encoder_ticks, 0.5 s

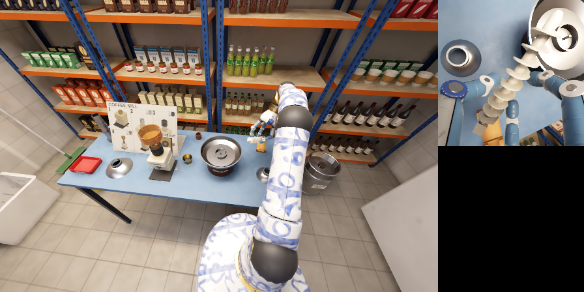R joints 23 50 -3 58 18 97 -57, 544 -139 196, -25 42 -87, 86 51 0, 40, tips 0 -23 147, 25 17 147, -25 17 147. Torso joints 530. Base. Camera 18 140 753, 67 -10 -74, -14 -99 0
2306,2612,2015,2713,2256,3148,1397,40,0,-23,147,25,17,147,-25,17,147,530,0,0,2048

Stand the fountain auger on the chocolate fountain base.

2345,2557,2023,2832,2429,3209,1493,25,0,-8,141,20,7,144,-20,7,144,531,0,0,2048
